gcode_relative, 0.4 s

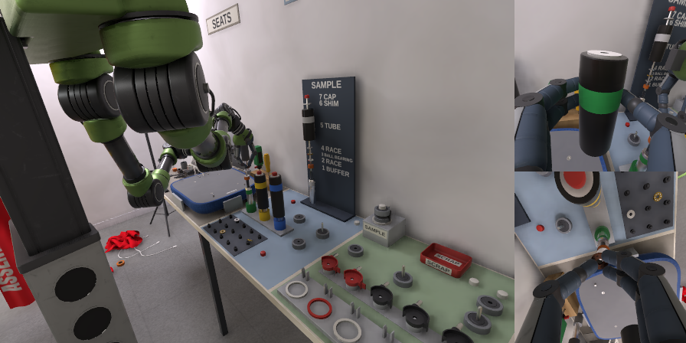R 602 240 246, 0 0 -100, -94 34 0, 5, tips 0 -12 145, 12 10 147, -12 10 147. L 605 401 319, 93 -38 0, -38 -93 0, 41, tips 0 29 145, 12 -29 146, -12 -29 146. Base. Camera -128 -654 624, 62 71 -34, 72 -69 -12

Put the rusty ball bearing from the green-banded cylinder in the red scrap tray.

T1 G91 G1 X20.3 Y-100.8 Z3.7 A0.0 B-1.3 C-4.5 S0.0
T2 G91 G1 X0.0 Y-0.3 Z0.1 A0.0 B0.0 C0.0 S26.7
